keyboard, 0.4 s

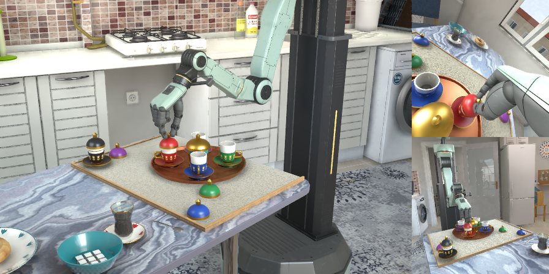R -126 547 1599, -3 100 -2, -75 -3 -66, 4, tips 19 39 148, 21 71 150, 8 54 76, -13 52 67. Base. Camera 671, 0 33 94, 100 0 0

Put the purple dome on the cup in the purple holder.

> r4 z5 thumb 0 -1 0 index 0 3 0 middle 0 1 5 ring 0 -2 6
